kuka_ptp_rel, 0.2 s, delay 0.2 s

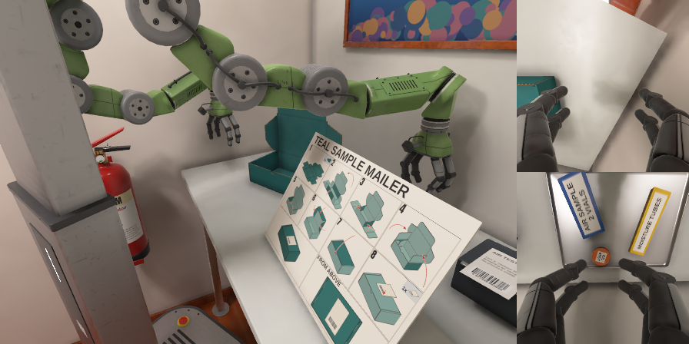R joints 37 41 26 25 37 -112 -64, 551 -552 100, 0 0 -100, 45 89 0, 45, tips 18 -31 147, 18 31 146, -18 31 146, -18 -31 146. L joints -9 -21 77 54 54 -141 -33, 481 132 139, 2 0 -100, 12 99 0, 103, tips 18 60 147, 18 -59 147, -18 -60 147, -18 60 147. Torso joints 733. Base. Camera -257 -682 490, 68 60 -42, 64 -77 -7

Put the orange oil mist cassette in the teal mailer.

R: PTP_REL {A1 0.22, A2 1.70, A3 -4.65, A4 -0.57, A5 -2.38, A6 4.82, A7 -2.35}
R: GRIP(45.9)
L: PTP_REL {A1 -0.03, A2 0.06, A3 -0.03, A4 -0.05, A5 -0.02, A6 0.01, A7 0.02}
L: GRIP(103.3)
